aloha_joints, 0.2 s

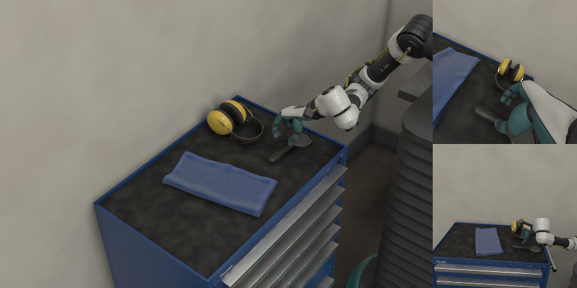R joints -15 33 133 -16 -110 101, 305 -436 65, 28 -13 -95, -3 -99 13, 37, tips 15 21 125, 23 73 125, 6 73 125, -10 40 66, -21 39 59. Torso joints 445. Camera 1524 428 1345, -55 -52 -66, -65 75 -5
[-0.262, 0.578, 2.324, -0.279, -1.914, 1.764, 0.39, 0.015, 0.021, 0.125, 0.023, 0.073, 0.125, 0.006, 0.073, 0.125, -0.010, 0.040, 0.066, -0.021, 0.039, 0.059, 0.445]

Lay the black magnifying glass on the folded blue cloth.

[-0.344, 0.617, 2.362, -0.244, -1.886, 1.814, 0.39, 0.015, 0.021, 0.124, 0.023, 0.073, 0.125, 0.006, 0.073, 0.125, -0.010, 0.040, 0.066, -0.021, 0.039, 0.059, 0.445]
